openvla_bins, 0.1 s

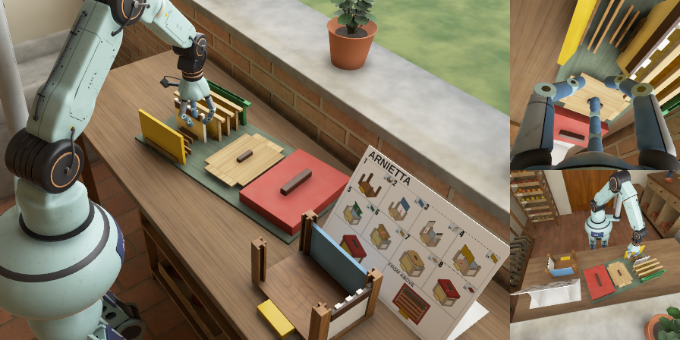R -177 -156 1643, 0 75 66, 69 -49 54, 34, tips 0 -25 147, 22 12 147, -22 13 146. Base. Camera 1131, 0 -75 -66

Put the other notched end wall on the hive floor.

128 128 128 128 128 128 62 128 128 128 128 128 128 128 128 128 130 140 128
